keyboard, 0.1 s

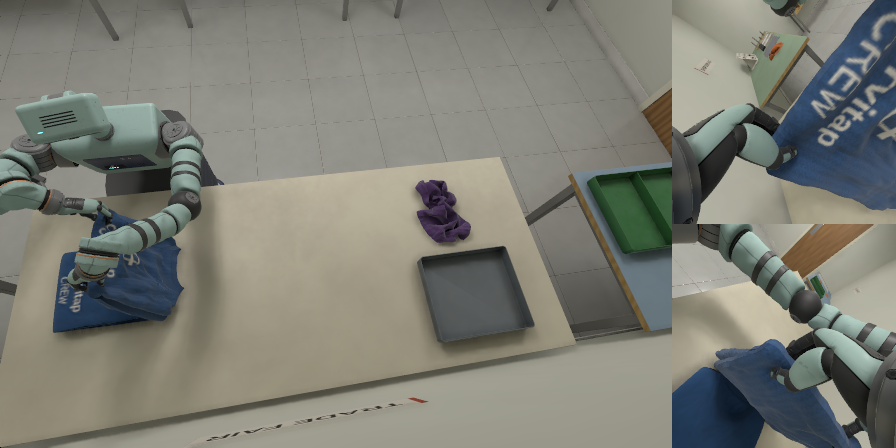R -602 899 385, 3 99 -14, 98 0 19, 2, tips 16 34 102, 19 50 105, 5 49 105. L -564 899 202, 2 99 -14, 98 1 20, 5, tips 13 -32 103, 17 -49 105, 4 -50 105. Base. Camera 1202, 6 92 40, 100 -6 0

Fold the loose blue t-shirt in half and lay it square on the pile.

R> a4 s1 x2 L> a4 f1 x5
